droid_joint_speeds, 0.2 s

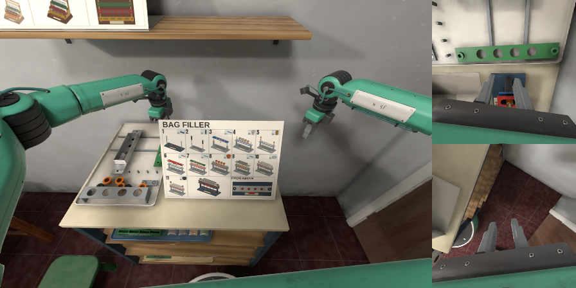R joints 89 61 -93 92 -91 86 -1, 616 -419 158, 1 0 -100, 53 -85 0, 27. L joints 92 23 -104 64 -82 79 113, 739 166 127, -1 0 -100, 95 -30 -1, 35. Torso joints 656. Base. Camera 137 -8 628, 69 -6 -72, -8 -100 0

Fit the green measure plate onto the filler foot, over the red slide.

[0.00, 0.00, 0.00, 0.00, 0.00, 0.00, 0.00, 0.75, -0.29, 0.04, -0.08, -0.17, -0.12, -0.30, 0.45, 0.68, 0.000, 0.000, 0.000, 0.00]
